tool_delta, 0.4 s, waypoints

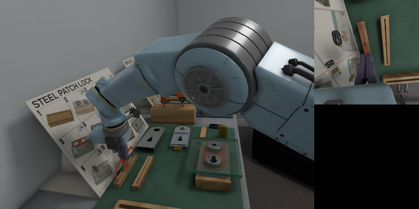R -124 341 544, 5 98 20, 96 1 -26, 1. Base. Camera 403, -3 34 94, 100 8 0

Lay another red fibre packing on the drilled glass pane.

R505502482501500500499 B500500500
